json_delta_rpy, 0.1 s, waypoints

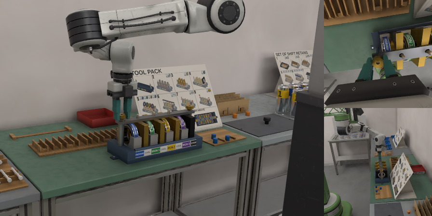R 678 102 156, 0 0 -100, 1 -100 0, 31. Base. Camera -593 866 584, 78 -57 -26, -58 -81 5

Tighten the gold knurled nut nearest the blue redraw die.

{"arm": {"position": {"x": 0.1, "y": 0.3, "z": 0.2}, "rotation": {"roll": 0.0, "pitch": 0.0, "yaw": 10.5}, "grip": 0.41}, "base": {"forward": -0.2, "left": -0.3, "turn_left": 0.0}}
